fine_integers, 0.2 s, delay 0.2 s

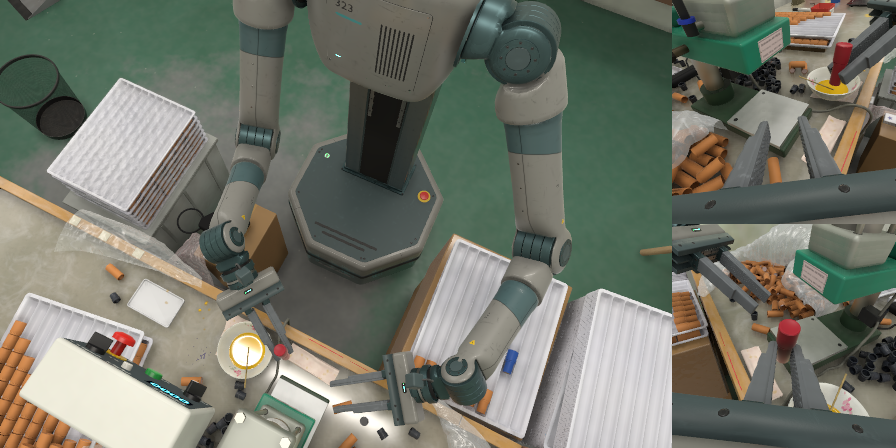R 663 57 119, 50 72 -47, 81 -58 -3, 18. L 693 202 108, 47 -74 -48, -83 -55 4, 38. Base. Camera 699 189 1136, -31 -14 -94, -42 91 1
66268,5654,11913,-20925,-10507,-12332,1816,69291,20228,10800,20677,-10730,11984,3817,0,0,0

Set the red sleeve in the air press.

72770,6958,7989,-23233,-9771,-11787,1225,71957,22479,8865,22725,-10464,11571,3817,17,5,1
